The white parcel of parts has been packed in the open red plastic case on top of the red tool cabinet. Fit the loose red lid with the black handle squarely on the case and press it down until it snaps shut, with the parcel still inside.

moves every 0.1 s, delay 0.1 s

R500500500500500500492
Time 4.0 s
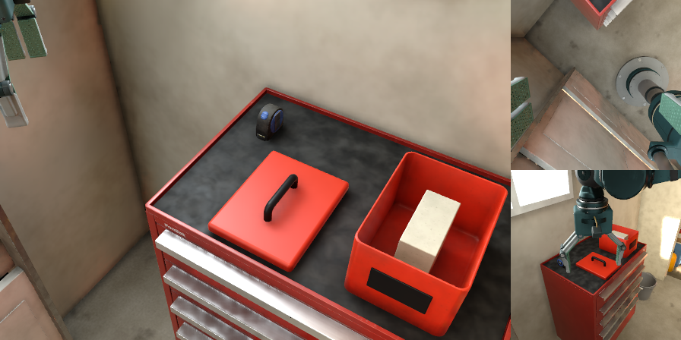C545 R409620413500600500522500402164e351505267

R507502500500499500500
R518504501500497500478
R531507502500495500500
R543509502500493500464
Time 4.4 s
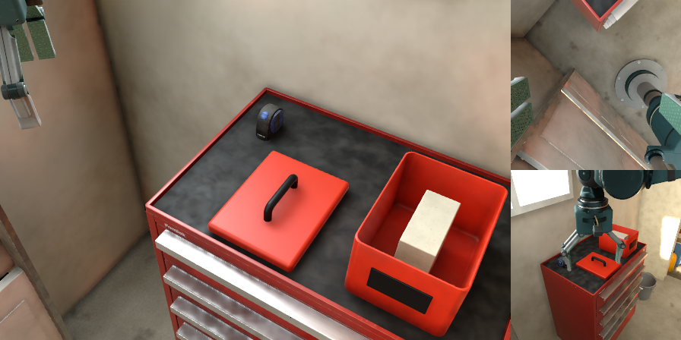C545 R414621413500600500525500403161e351505269

R550511502500491500500
R552512502500490499480
R552512502500489498500
R552513502500488498483
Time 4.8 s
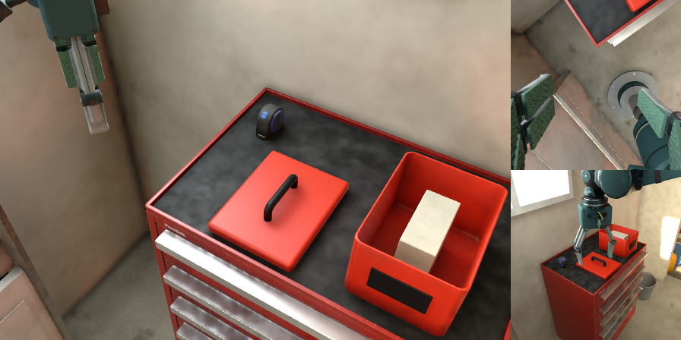C545 R435626414498600500539501408114e357506279

R551514502500487498500
R551514502500487497483
R551515502500487497500
R551516502500487498484
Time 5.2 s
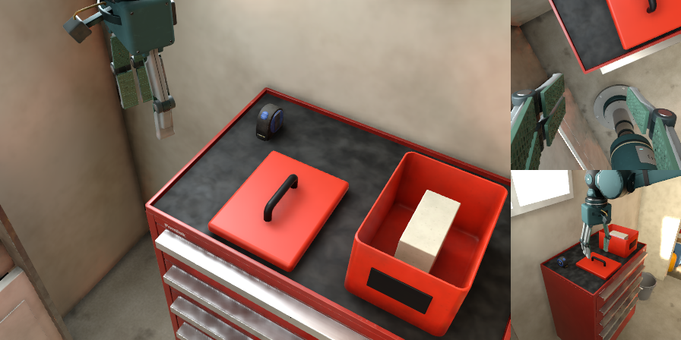C545 R455631415498600500554501416087e366507291

R551517503500487498500
R550518503500487498484
R549520502500488497500
R549522502500488497491
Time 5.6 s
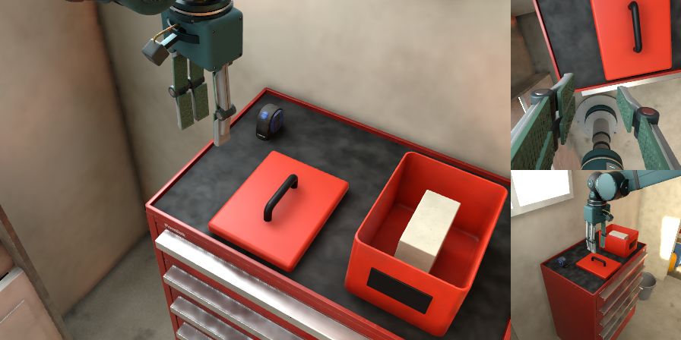C545 R480640416498600500571502430057e379511302

R547524502500489498500
R546528502500490498500
R541532502500492498500
R536536503500494498500
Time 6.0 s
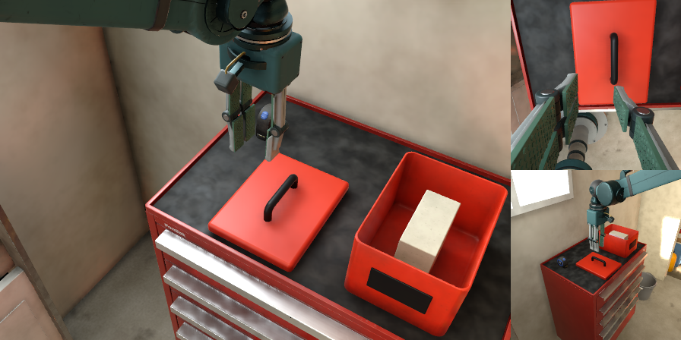C545 R498650416498600500581502441050e393517311

R526535502500496498500
R513528500
R504518500
hold
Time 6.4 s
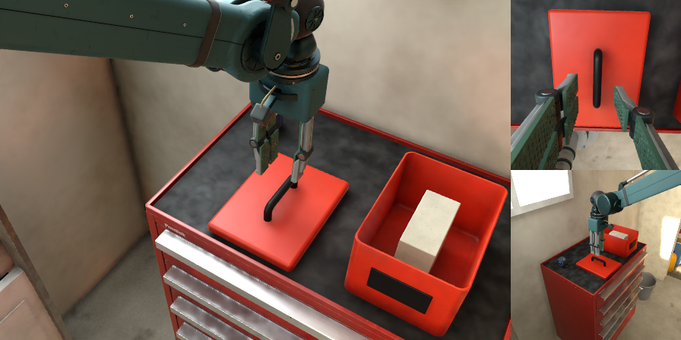C545 R510665417499600500585501447050e404523319

hold
hold
hold
R500510500
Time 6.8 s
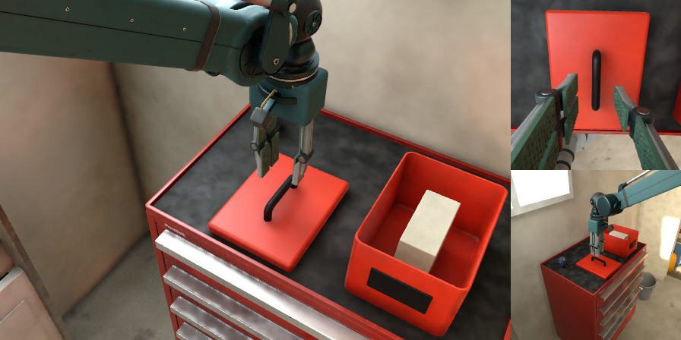C545 R510666417500600500584500447050e404523319

R500522500
R500531500
R499534499
R500529500
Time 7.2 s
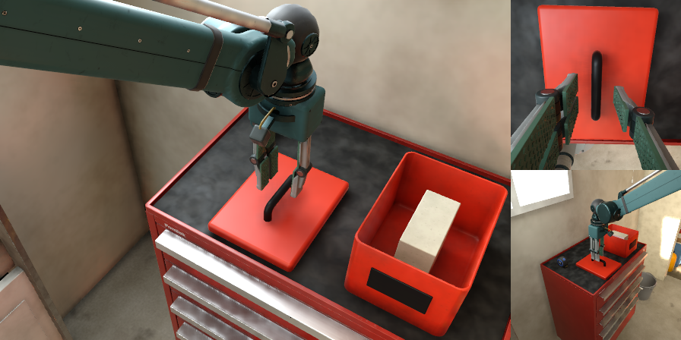C545 R510677417500600500584500447050e407525322

R500520500
R500509500
hold
hold
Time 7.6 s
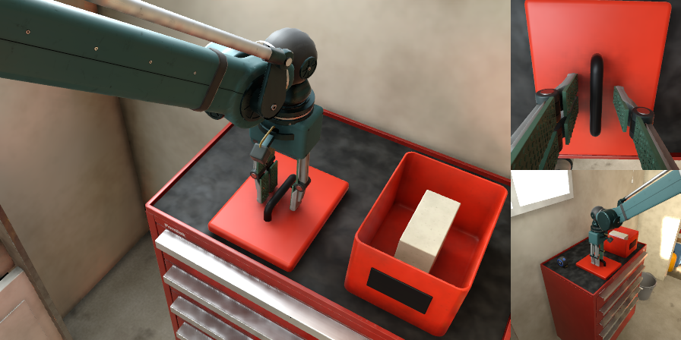C545 R510684417500600500584500447050e410528325

R500500500500500500460
R500500500500500500460
R500500500500500500460
hold
hold
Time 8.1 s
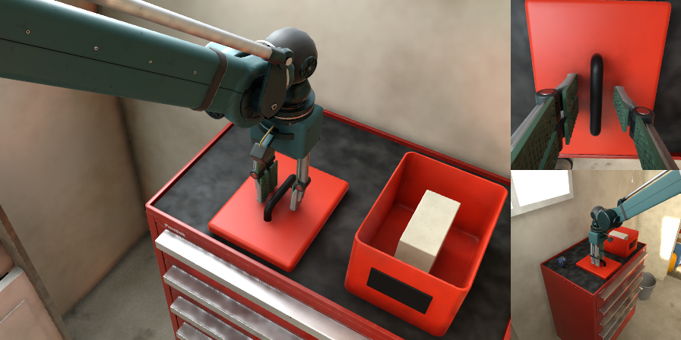C545 R510684417500600500584500447047e410528325

R500500500500500500460
hold
hold
hold
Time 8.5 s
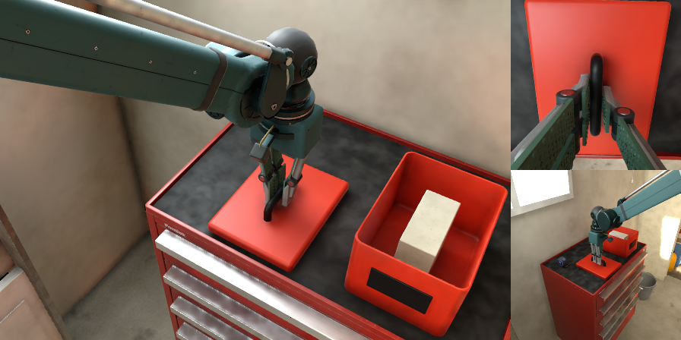C545 R510684417500600500584500447014e410528325

hold
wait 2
R500490500
R500478500
R500465499
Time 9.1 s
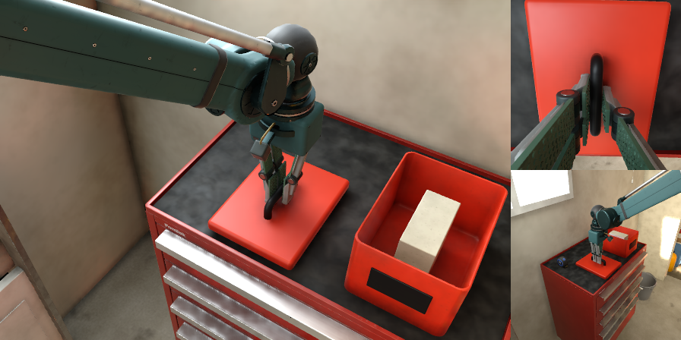C545 R510681417500600500584500447014e410527324

R502456499
R504449497
R508448496
R514450492
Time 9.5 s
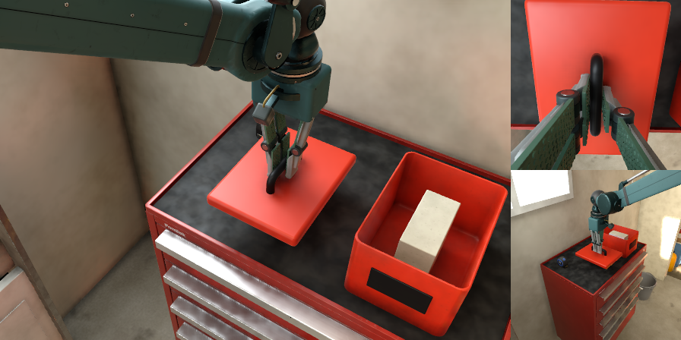C545 R511661416500600500585500447014e404523318

R522454488
R531461483
R537469480
R543477477
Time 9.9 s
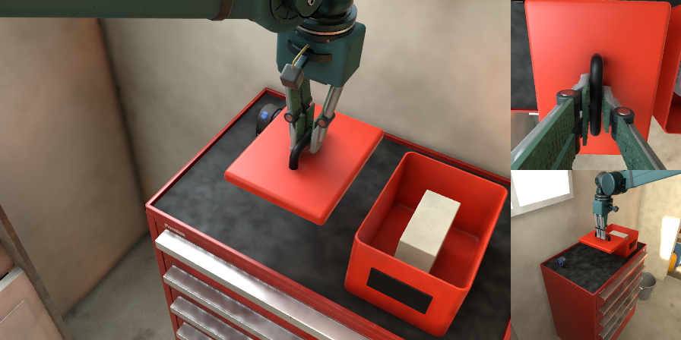C545 R522642411499600500585501447014e403521313

R546484475
R548491474
R548495474
R549499474
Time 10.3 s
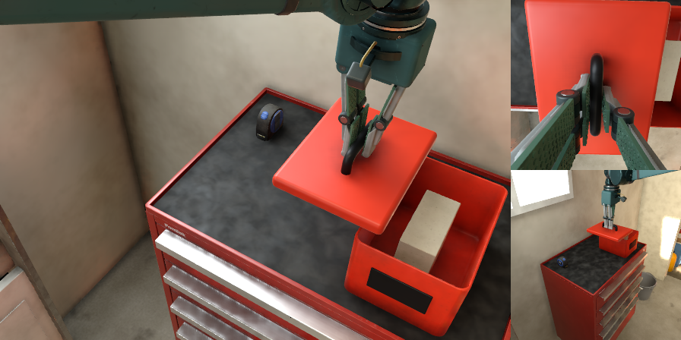C545 R542636400498600501585502447014e411524312

R548502474
R546506475
R542508477
R532510483
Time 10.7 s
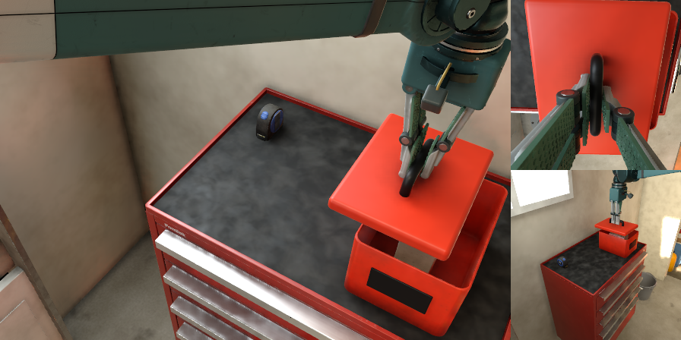C545 R562637389498600501585502447014e423530312

R520510488
R509507494
hold
R500500500
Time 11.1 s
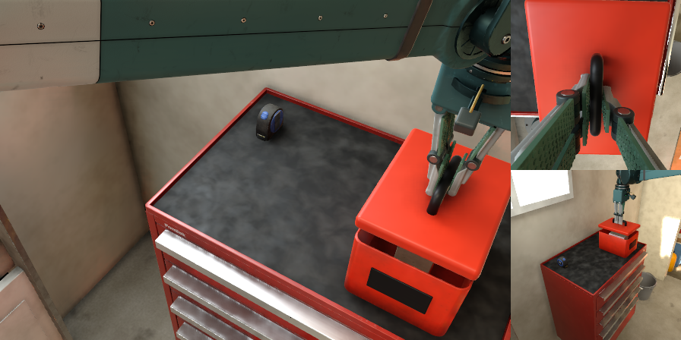C545 R569640385500600501584501446014e429533311

hold
R501500500
R500506500
R500512501
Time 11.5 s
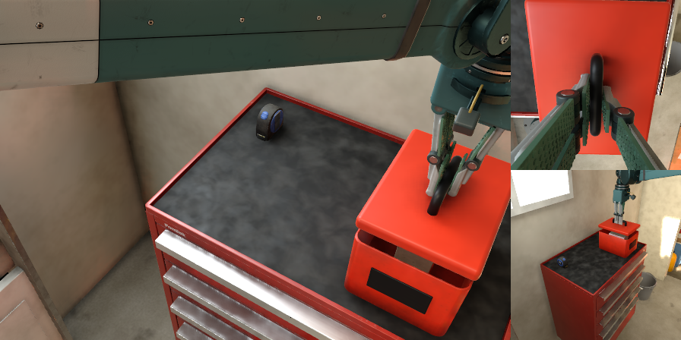C545 R570641385500600500585500447014e429533311

R500514501
R500513500
R500510500
R500507500
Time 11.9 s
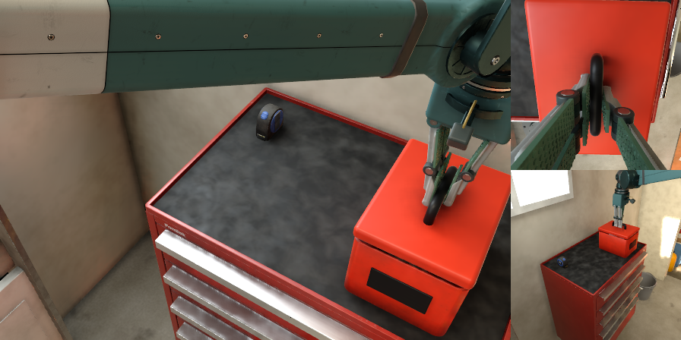C545 R569647385500600500584500447014e430534312

R500506500
R500510500
R501513500
R501515500
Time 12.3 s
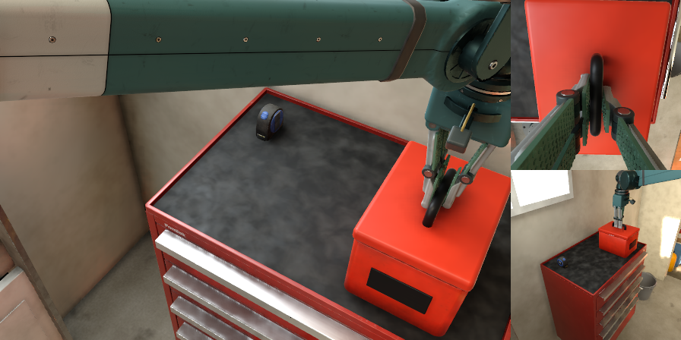C545 R569648385500600500584500446014e431535312

hold
hold
hold
R500507500
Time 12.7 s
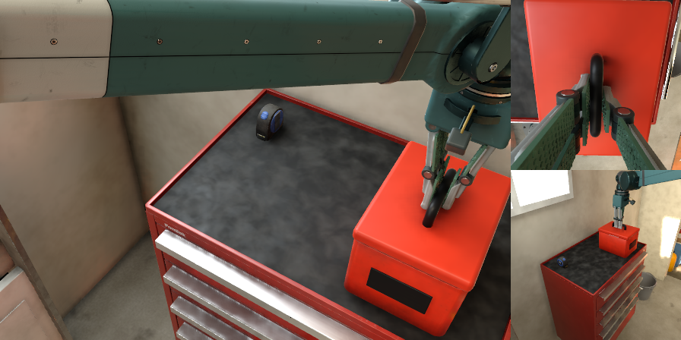C545 R569648385500600500584500446014e431535312

R500502500
R500499500
R500496500
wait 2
R500496500499500500526
hold
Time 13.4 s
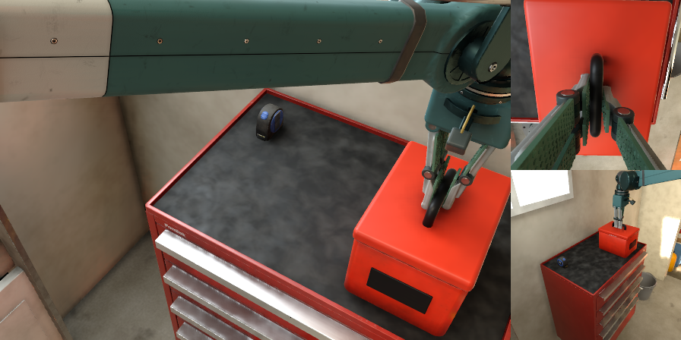C545 R569648385500600500584500447014e430534312

hold
hold
hold
hold
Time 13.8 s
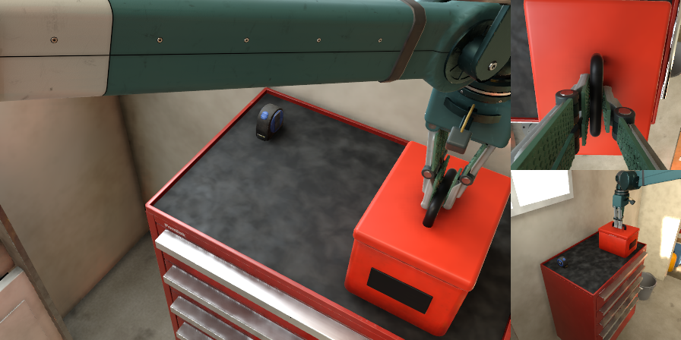C545 R569648385500600500585500447023e430534312

R500501500
hold
R500499500500500500510
R500490500
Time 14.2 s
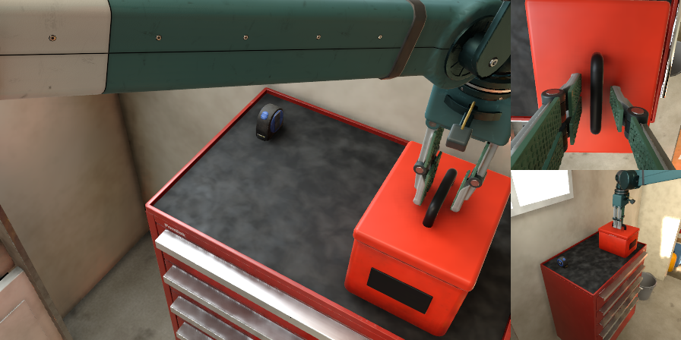C545 R569647385500600500584500447040e430534312

R500478500500500500521
R498465499
R496457498500500500527
R490454495
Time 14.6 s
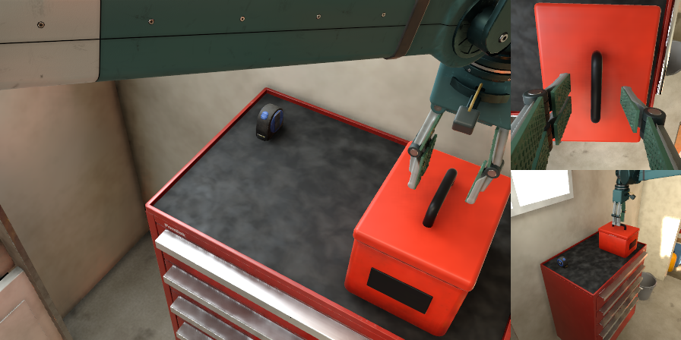C545 R569638385500600500585500447071e429533311

R486457493
R484467492
R486479493
R491491495
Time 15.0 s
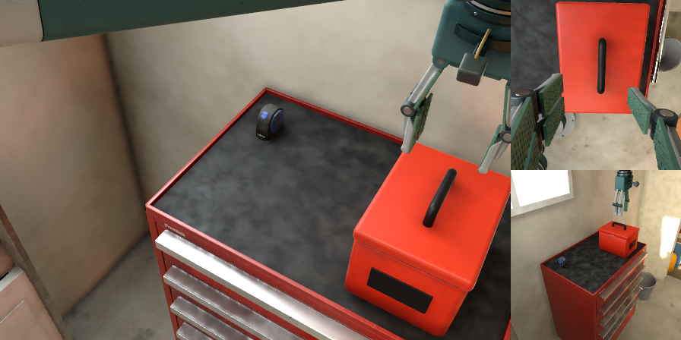C545 R564620382500600500585500447089e421528308

hold
hold
hold
hold
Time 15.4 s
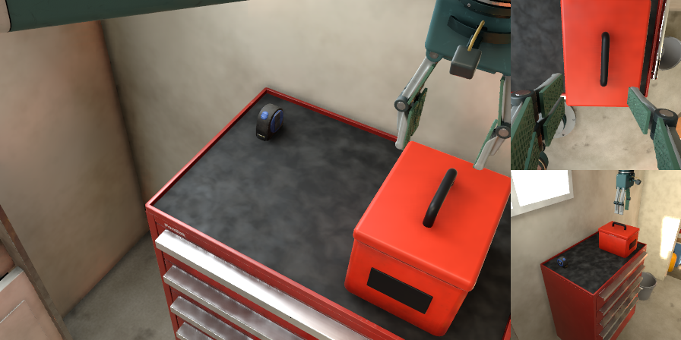C545 R561617381500600500585500447090e419526306

hold
hold
hold
hold
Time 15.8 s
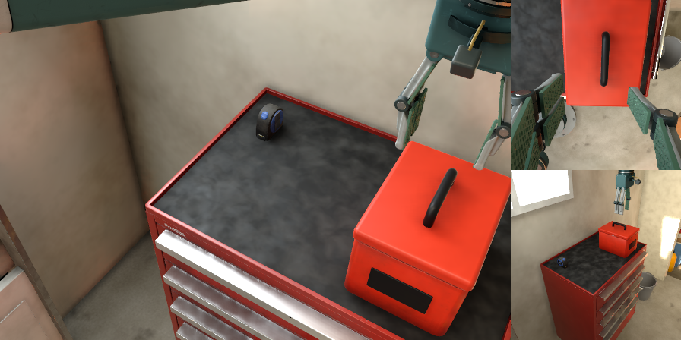C545 R561617381500600500584500447090e419526306

hold
hold
hold
hold
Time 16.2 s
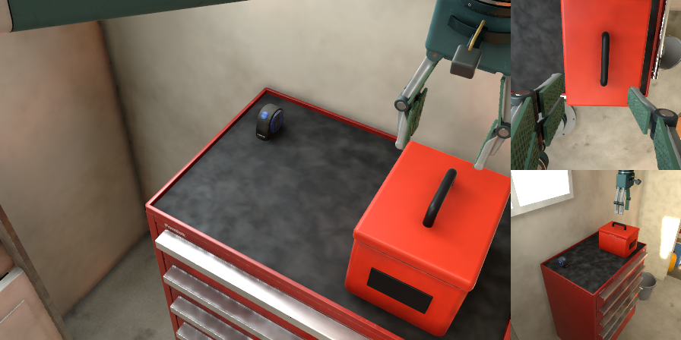C545 R561617381500600500585500447090e419526306

done
